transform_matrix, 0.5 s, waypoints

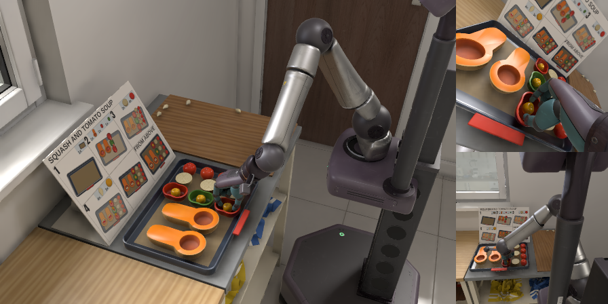R 397 351 35, 0 0 -100, 100 -6 0, 17, tips 14 24 125, 15 69 126, 7 44 70, -10 41 62, -21 40 57. Base. Camera 33 1331 1080, 27 -73 -63, -93 -36 1
matrix: 0.057 0.998 -0.004 0.397 0.998 -0.057 -0.002 0.351 -0.002 -0.004 -1.000 0.035; gripper: 0.017; thumb: 0.014 0.024 0.125; index: 0.015 0.069 0.126; middle: 0.007 0.044 0.070; ring: -0.010 0.041 0.062; little: -0.021 0.040 0.057
base: 0.000 0.000 0.000

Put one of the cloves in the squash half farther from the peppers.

matrix: 0.057 0.998 -0.004 0.403 0.998 -0.057 -0.002 0.341 -0.002 -0.004 -1.000 0.065; thumb: 0.015 0.025 0.125; index: 0.015 0.070 0.126; middle: 0.007 0.044 0.073; ring: -0.010 0.041 0.065; little: -0.022 0.040 0.058
